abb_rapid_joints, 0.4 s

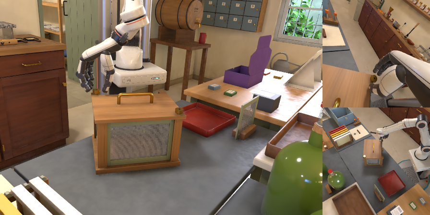R joints 22 20 103 -63 83 95, 492 -321 951, 0 0 -100, -55 -84 0, 42, tips 21 34 176, 30 98 178, 6 98 177, -18 99 173, -39 101 155. Torso joints 496. Base. Camera 1436 -606 1282, -79 48 -38, 49 87 8
MoveAbsJ [22.2,20.3,102.8,-62.5,83.1,95.1], vmax, fine, tool0;
g_MoveTo 42.0;
Set_thumb [21.2,34.4,176.4];
Set_index [30.1,97.6,177.6];
Set_middle [6.0,97.7,177.5];
Set_ring [-17.7,98.7,172.8];
Set_little [-39.1,101.5,154.7];
Set_torso [495.5];
Set_base [0.0,0.0,0.0];

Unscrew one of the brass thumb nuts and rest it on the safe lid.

MoveAbsJ [27.2,36.3,78.5,-60.2,120.0,107.4], vmax, fine, tool0;
g_MoveTo 42.1;
Set_thumb [21.4,34.5,176.4];
Set_middle [6.0,98.2,177.4];
Set_little [-39.1,101.4,154.7];
